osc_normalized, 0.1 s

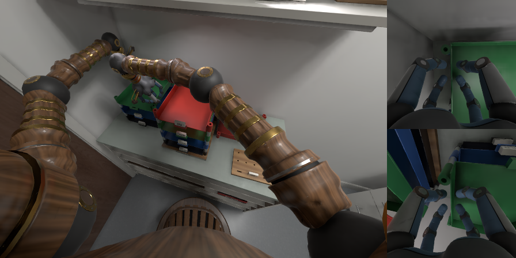R 727 305 218, 31 -27 -91, 80 59 10, 38, tips 0 -29 179, 29 0 179, 0 29 179, -29 0 179. L 939 505 217, 35 -4 -94, 49 -84 22, 40, tips 0 30 179, 30 0 179, 0 -30 179, -30 0 179. Base. Head 5 54. Camera 113 13 763, 58 5 -81, 9 -100 0

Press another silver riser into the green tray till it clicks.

[-0.012, 0.000, 0.110, 0.025, 0.001, 0.000, 0.61, 0.000, 0.000, 0.000, 0.000, 0.000, 0.000, 0.000, 0.000, 0.000, 0.000, 0.000, 0.000, -0.015, -0.016, 0.104, 0.006, -0.006, -0.014, 0.59, 0.000, 0.000, 0.000, 0.000, 0.000, 0.000, 0.000, 0.000, 0.000, 0.000, 0.000, 0.000, 0.000, 0.000, 0.000, 0.000, 0.000]
